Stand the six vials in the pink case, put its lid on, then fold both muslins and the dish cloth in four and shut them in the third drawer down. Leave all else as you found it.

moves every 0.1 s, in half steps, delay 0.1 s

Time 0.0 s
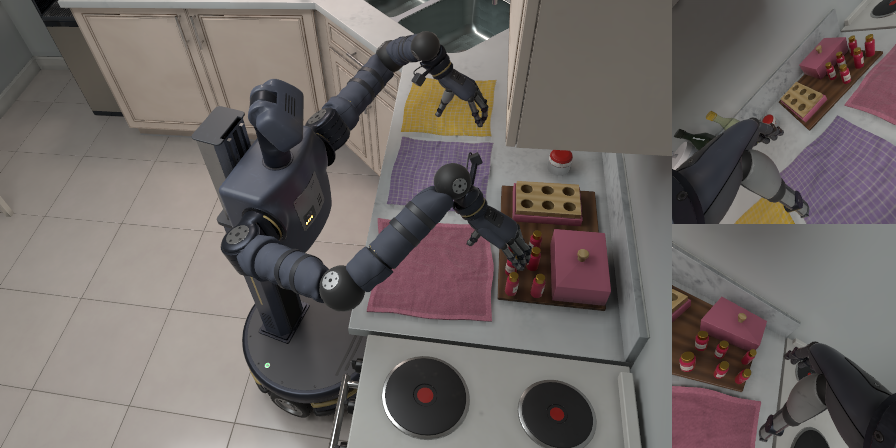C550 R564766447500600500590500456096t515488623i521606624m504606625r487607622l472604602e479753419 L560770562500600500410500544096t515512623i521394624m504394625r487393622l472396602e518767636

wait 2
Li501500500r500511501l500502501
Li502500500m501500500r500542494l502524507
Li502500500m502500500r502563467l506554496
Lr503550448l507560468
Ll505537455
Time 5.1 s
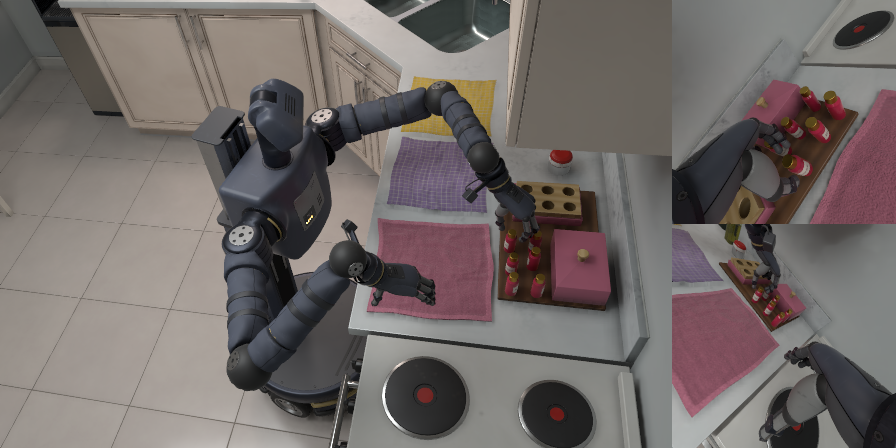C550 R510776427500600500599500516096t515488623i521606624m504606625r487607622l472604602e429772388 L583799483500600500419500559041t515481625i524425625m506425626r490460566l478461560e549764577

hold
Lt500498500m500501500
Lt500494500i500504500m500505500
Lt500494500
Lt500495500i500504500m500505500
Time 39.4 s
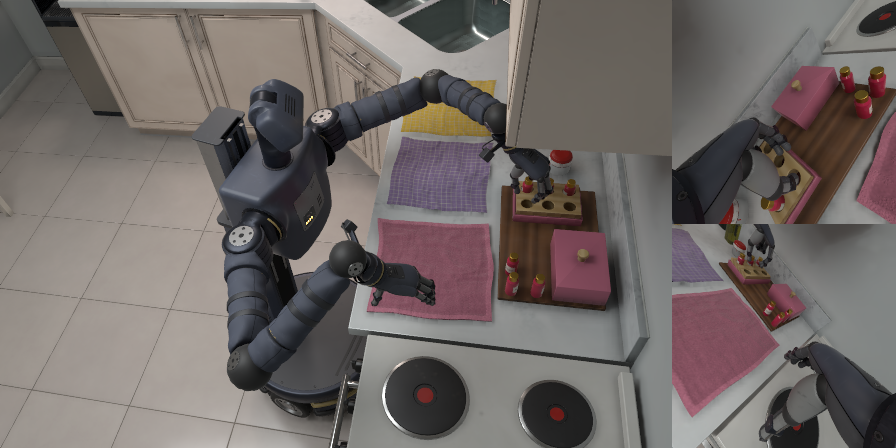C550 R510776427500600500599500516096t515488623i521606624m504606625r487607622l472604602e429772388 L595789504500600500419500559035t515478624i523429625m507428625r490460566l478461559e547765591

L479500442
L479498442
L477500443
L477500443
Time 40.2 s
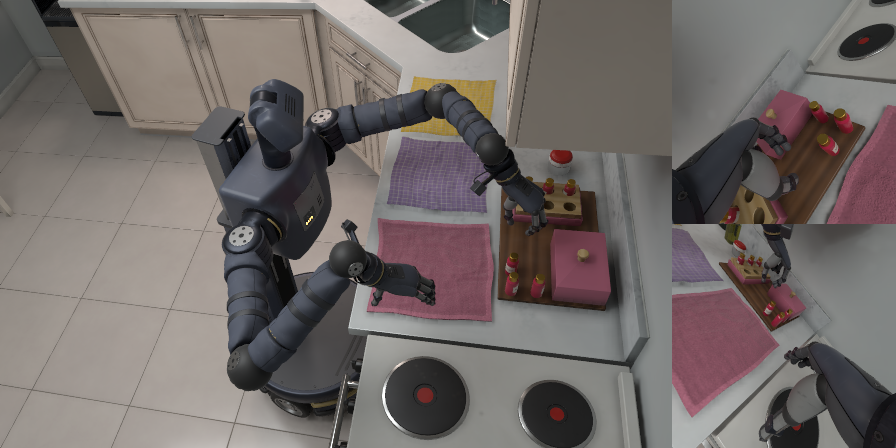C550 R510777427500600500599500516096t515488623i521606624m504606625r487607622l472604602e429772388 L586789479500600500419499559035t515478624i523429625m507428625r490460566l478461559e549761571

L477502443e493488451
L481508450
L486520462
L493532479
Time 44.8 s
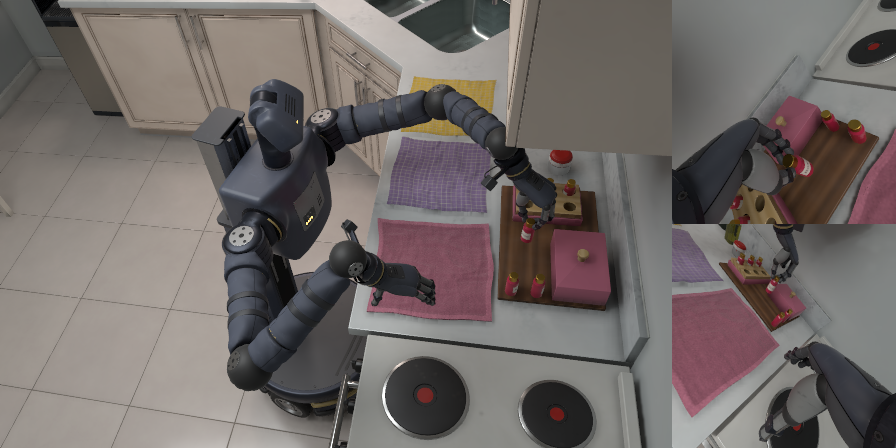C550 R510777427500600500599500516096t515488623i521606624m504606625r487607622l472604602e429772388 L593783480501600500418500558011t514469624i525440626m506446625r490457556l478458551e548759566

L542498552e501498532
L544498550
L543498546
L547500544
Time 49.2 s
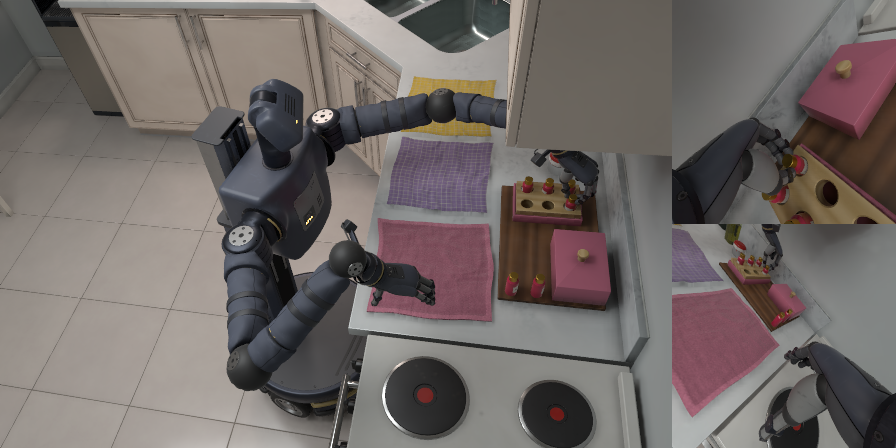C550 R510776427500600500599500516096t515488623i521606624m504606625r487607622l472604602e429772388 L627798507501600500418501558011t514469624i523440625m506445624r490457556l478458551e550768574

Lt501493498i499506498
Lt499500500i500499500m500499500
Lt500502500i500498500m500498500
Lt500503500i500497500m500497500
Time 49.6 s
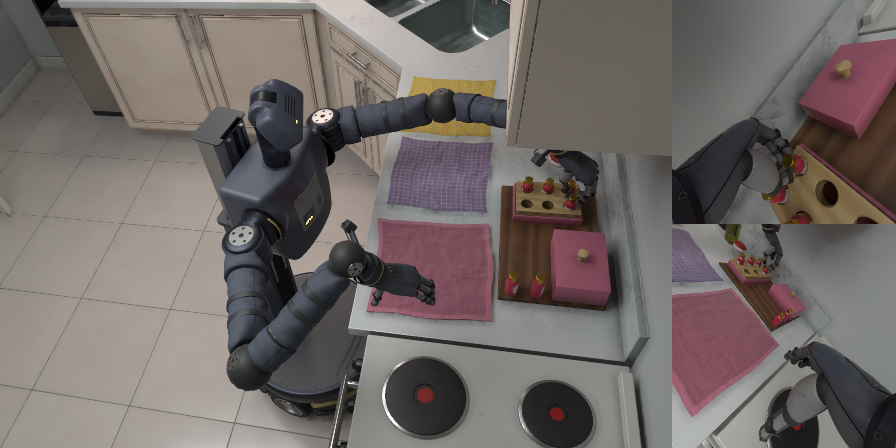C550 R510776427500600500599500516096t515488623i521606624m504606625r487607622l472604602e429772388 L627798507501600500418500558013t514470624i524439625m506445624r490457556l478458551e550768574

Lt500504500i500497500m500495500
Lt500508500i500492500m500487500r500501502l500501502
Lt501505500m500488501r500501503l500501503
Lm500491501r500502507l501502506
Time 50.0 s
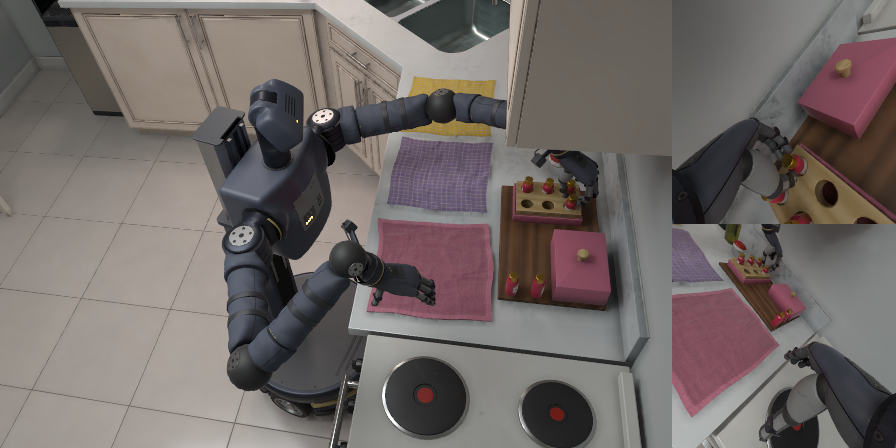C550 R510777427500600500599500516096t515488623i521606624m504606625r487607622l472604602e429772388 L627798507500600500418500558027t514476624i524432625m506435624r490458557l478459552e550768574

Ll500501504
Lr500501503l500500502
Lr500500502l500500502
Lr500500502
hold
Lr500500502l501500501
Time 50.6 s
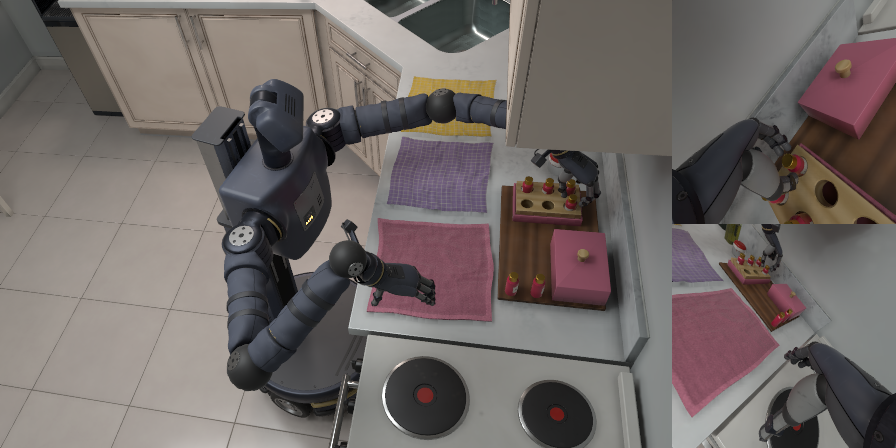C550 R510776427500600500599500516096t515488623i521606624m504606625r487607622l472604602e429772388 L627798507501600500418500558033t515477624i524429625m506430625r490460564l478460558e550768574

Ll501500501
L500492500
L500480500l500501501
L498466498
L495454495498502502500
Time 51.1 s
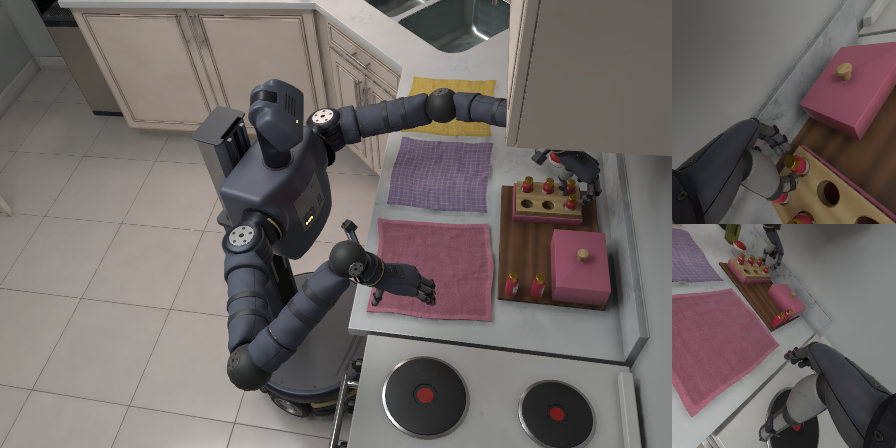C550 R510777427500600500599500516096t515488623i521606624m504606625r487607622l472604602e429772388 L627795507500600500418500558033t515477624i524429625m506430625r490460566l479461559e550768573

L489460483
L481478466500500500500
L473492455
L470498450
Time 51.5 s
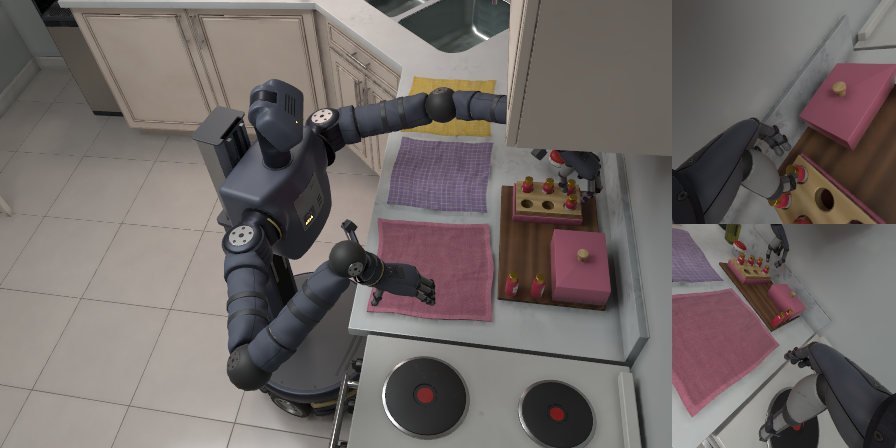C550 R510777427500600500599500516096t515488623i521606624m504606625r487607622l472604602e429772388 L624789502500600499419500558033t515477624i524429625m506430625r490460566l479461559e549764569

L470500448
L468500448e497492478
L468500448e497490476
L470500450e496494474
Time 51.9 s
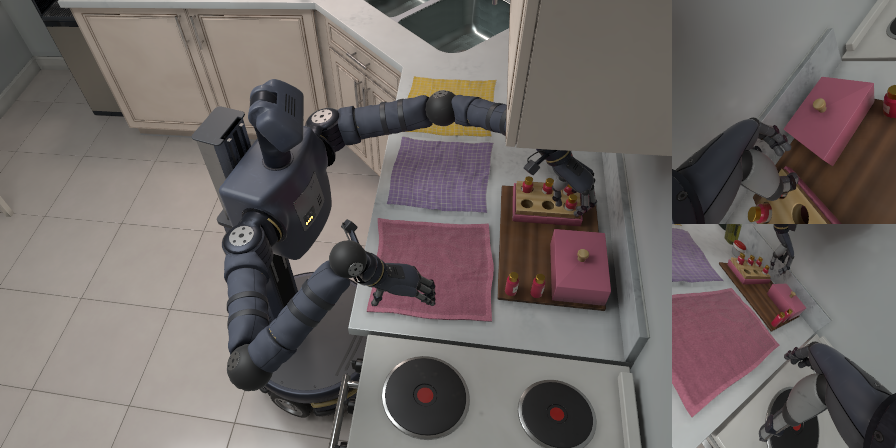C550 R510777427500600500599500516096t515488623i521606624m504606625r487607622l472604602e429772388 L617789491500600500419500558033t515477624i524429625m506430625r490460566l479461559e549763565

L470500448e496496470
L470500450
L468500448
L468500448
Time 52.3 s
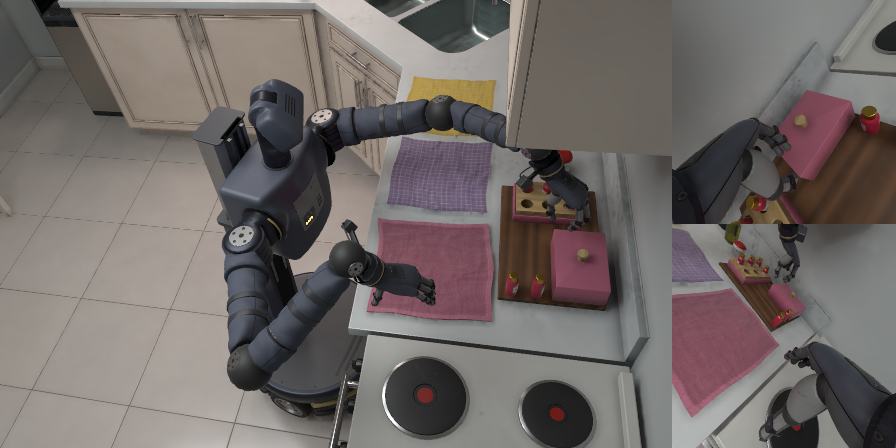C550 R510776427500600500599500516096t515488623i521606624m504606625r487607622l472604602e429772388 L611789480500600500419500558033t515477624i524429625m506430625r490460566l479461559e548762559

L470500448
L470500450
L470500450
L468498448
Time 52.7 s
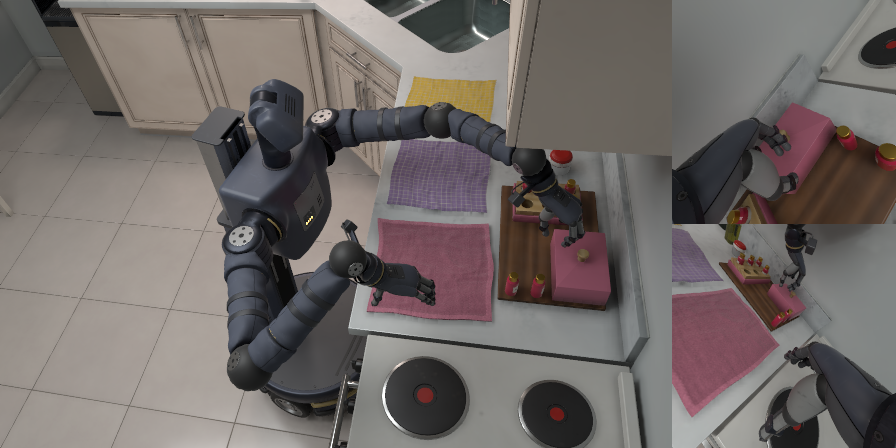C550 R510777427500600500599500516096t515488623i521606624m504606625r487607622l472604602e429772388 L604789468500600500419500558033t515477624i524429625m506430625r490460566l479461559e546762551

L468498448
L470500450e484490460
L470500450
L470500450
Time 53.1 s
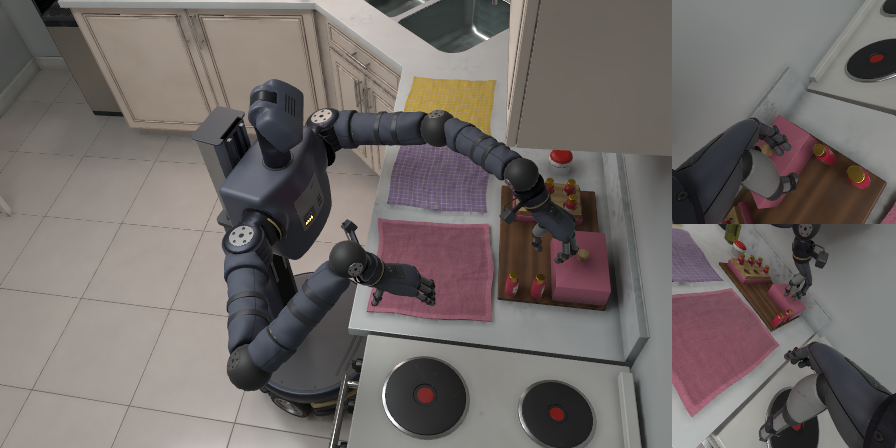C550 R510776427500600500599500516096t515488623i521606624m504606625r487607622l472604602e429772388 L598789457500600500419500558033t515477624i524429625m506430625r490460566l479461559e543760542

L473510455
L481522466
L489534481
L495540495
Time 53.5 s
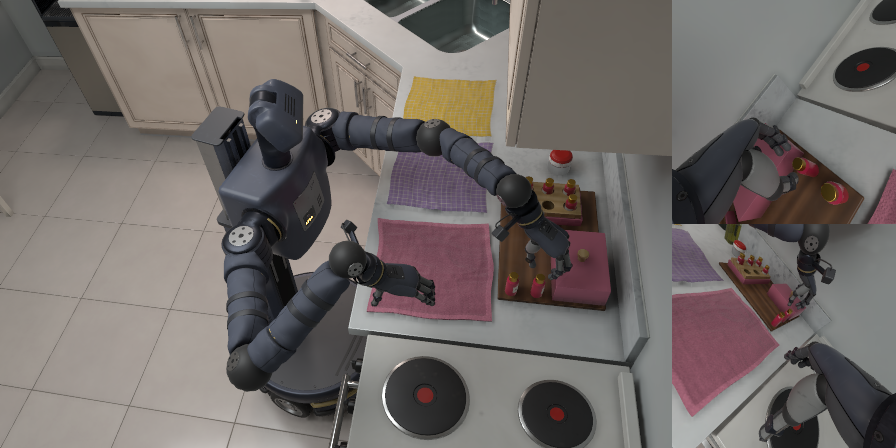C550 R510777427500600500599500516096t515488623i521606624m504606625r487607622l472604602e429772388 L593792448500600500419500558033t515477624i524429625m506430625r490460566l479461559e540761535

L500536500
L500526502
L500512500
L500506500
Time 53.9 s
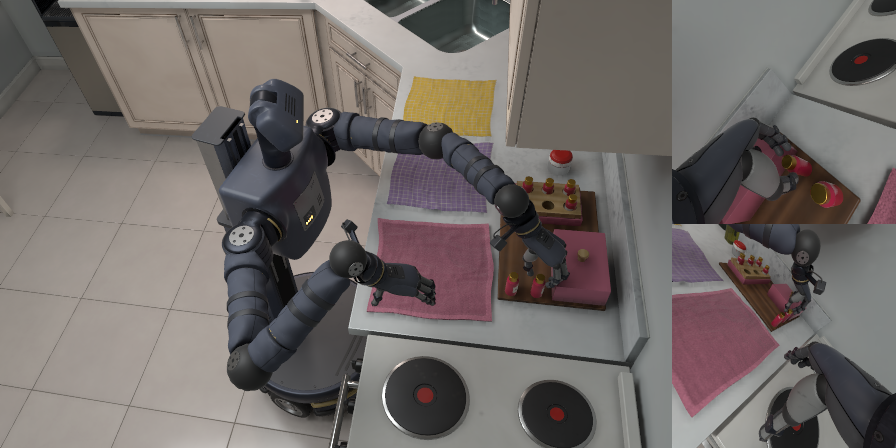C550 R510777427500600500599500516096t515488623i521606624m504606625r487607622l472604602e429772388 L593799448500600500419500558033t515477624i524429625m506430625r490460566l479461559e541765535

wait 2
Lm500501500
Lt500496500i500505500m500505500
hold
Lt500496500i500505500m500505500
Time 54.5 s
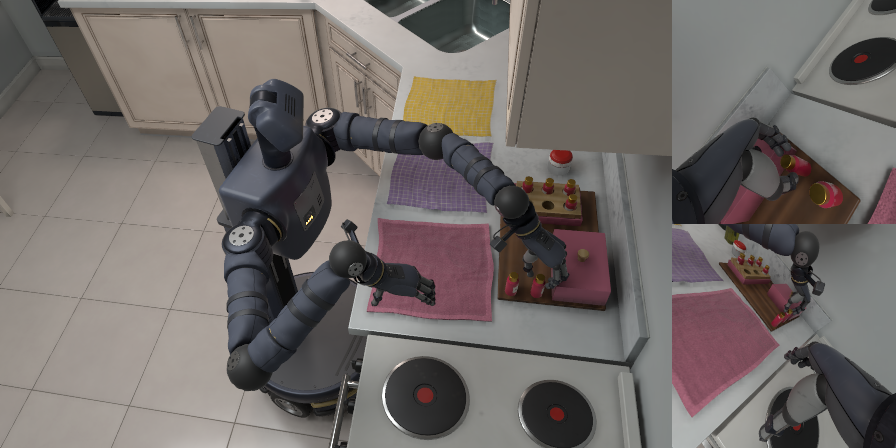C550 R510777427500600500599500516096t515488623i521606624m504606625r487607622l472604602e429772388 L593799448500600500419500558031t515477624i524430625m506431625r490460566l479461559e541765536

Lt500497500i500505500m500505500
Lt500497500i500505500m500505500
Lt500497500i500505500m500505500
Lt500496500i500505500m500505500
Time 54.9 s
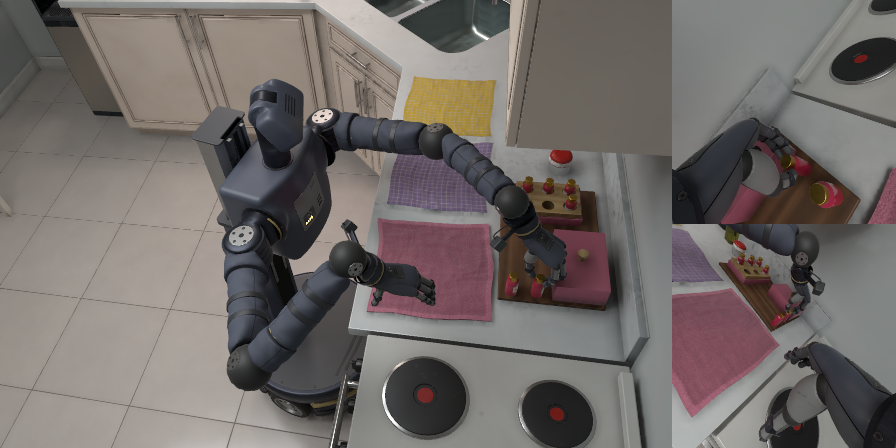C550 R510777427500600500599500516096t515488623i521606624m504606625r487607622l472604602e429772388 L593799448500600500419500558019t515472624i524438625m506438625r490460566l479461559e541765536

Lt500496500i500505500m500505500
Lt500499500i500501500m500501500
Lt501491497i499504498m500503497r500500499l500500499
Lt501483495i498507497m499506496r500500497l501500497
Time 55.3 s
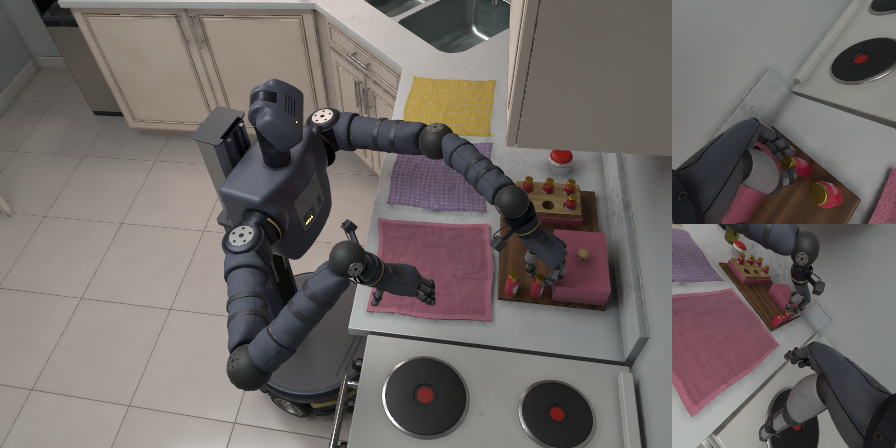C550 R510776427500600500599500516096t515488623i521606624m504606625r487607622l472604602e429772388 L593799448500600500419500558015t515471625i524441626m506441626r490460566l479461559e541765536

Lt502480493i498509496m499509495
Lr500500497l501499497
Li498510496r500500497l501499497
Lt501482494
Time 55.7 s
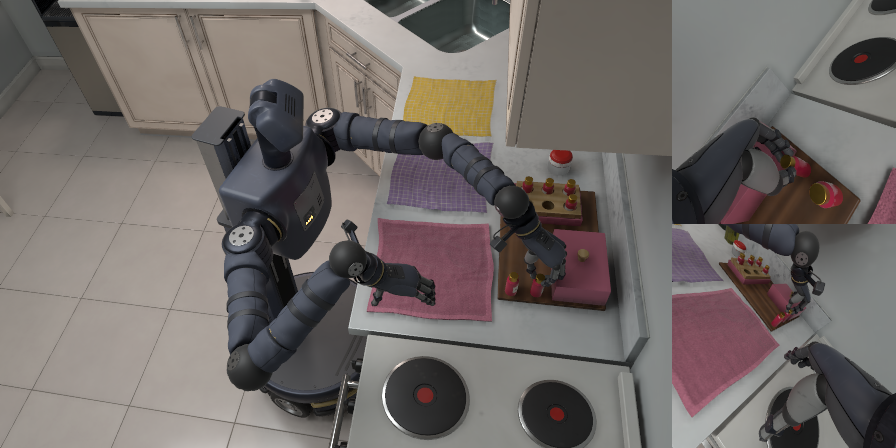C550 R510777427500600500599500516096t515488623i521606624m504606625r487607622l472604602e429772388 L593799448500600500419500558012t516468624i524441625m506441625r490460563l479461556e541765536

Lr500500497l500500498
hold
Lr499499497l500500498
hold
L500490502
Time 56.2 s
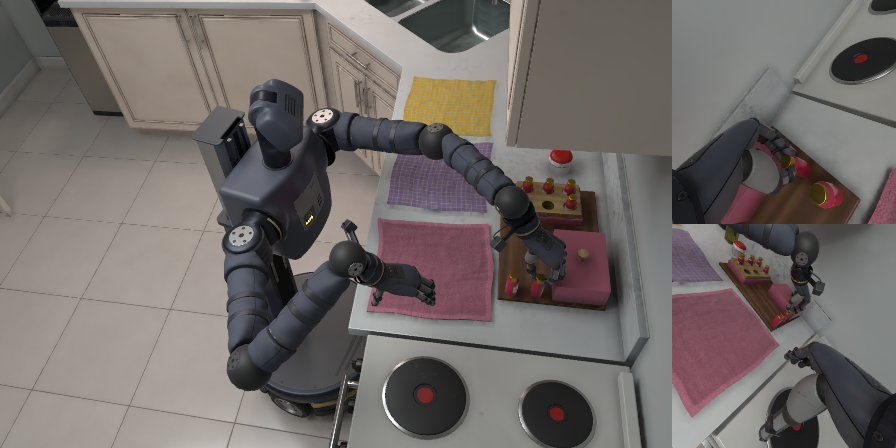C550 R510777427500600500599500516096t515488623i521606624m504606625r487607622l472604602e429772388 L593799448500600500419500558012t516468624i523440625m506441625r490459558l479460553e541765536

L500474502r500499499l500499499
L498456500
L498440498
L499438508t500482494r500499499l500499499
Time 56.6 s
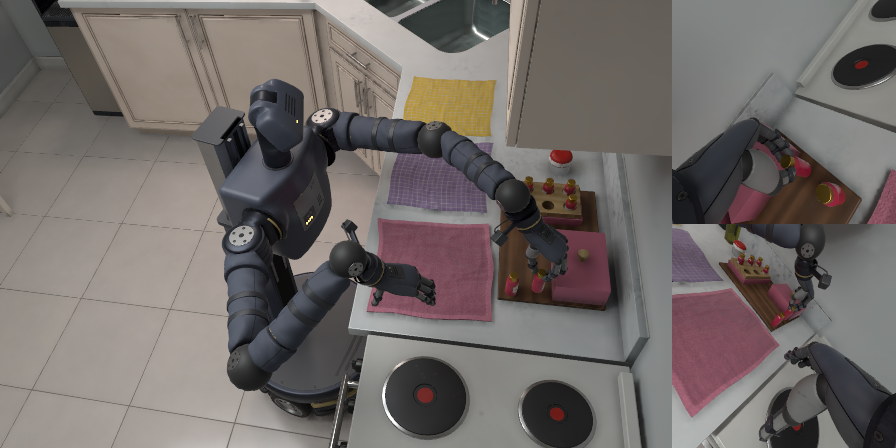C550 R510777427500600500599500516096t515488623i521606624m504606625r487607622l472604602e429772388 L593793448500600500419500558012t516468624i523440625m506441625r490459557l478459551e540763535

L503450520e496468513
L508468541
L508484557
L510496567
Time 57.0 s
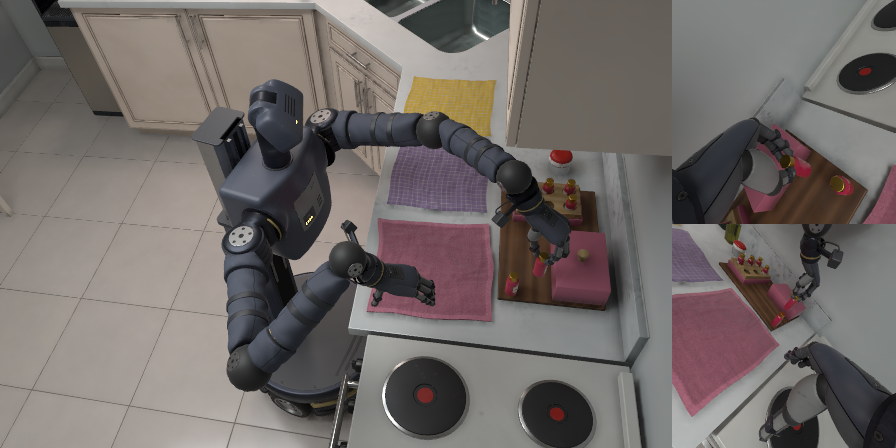C550 R510777427500600500599500516096t515488623i521606624m504606625r487607622l472604602e429772388 L593783454500600500419500558012t515468624i523441625m506441625r490458556l478458551e540757537

L510498569
L510498569
L508498568
L510498567
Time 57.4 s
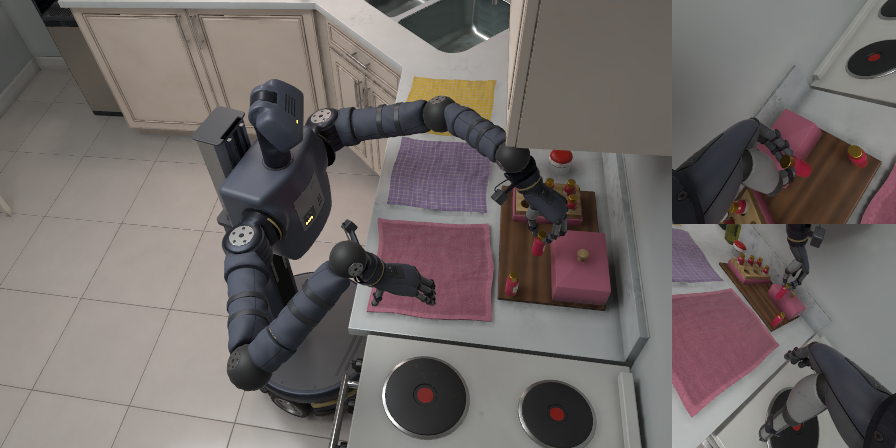C550 R510777427500600500599500516096t515488623i521606624m504606625r487607622l472604602e429772388 L596783469500600499419500558012t515468624i523441625m506441625r490458556l478458551e546758553

L510498567e509500563
L514500567
L522498566
L527500563
